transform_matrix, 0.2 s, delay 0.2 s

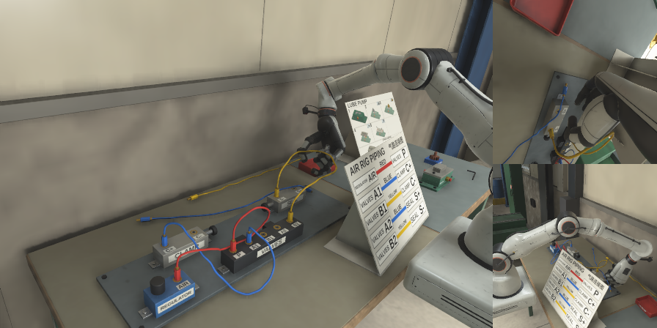R 660 -88 119, -4 85 -53, -54 -46 -71, 17, tips 24 39 155, 24 94 157, 9 61 105, -14 57 94, -30 56 84. Base. Camera 2 839 627, 66 -63 -42, -67 -74 5
matrix: 0.843 -0.536 -0.037 0.660 -0.257 -0.462 0.849 -0.088 -0.472 -0.706 -0.527 0.119; gripper: 0.017; thumb: 0.024 0.039 0.155; index: 0.024 0.094 0.157; middle: 0.009 0.061 0.105; ring: -0.014 0.057 0.094; little: -0.030 0.056 0.084
base: 0.000 0.000 0.000

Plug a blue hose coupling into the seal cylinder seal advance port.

matrix: 0.678 -0.735 0.013 0.660 -0.494 -0.442 0.748 -0.092 -0.544 -0.513 -0.663 0.111; thumb: 0.024 0.040 0.155; little: -0.030 0.056 0.085
